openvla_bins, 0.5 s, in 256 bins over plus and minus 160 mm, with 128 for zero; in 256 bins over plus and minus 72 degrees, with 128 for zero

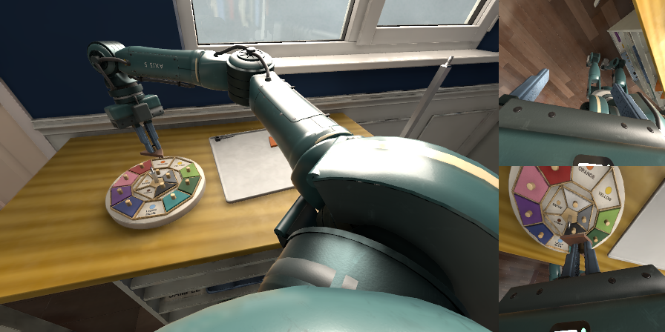R -258 -53 514, 16 83 53, 65 -49 58, 10. L -386 132 -123, 0 77 64, 61 -51 60, 110. Base. Head -52 40. Camera 446, 0 -77 -64

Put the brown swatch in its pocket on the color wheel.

103 192 148 128 142 139 0 128 128 128 128 128 128 255 128 128 128 128 128
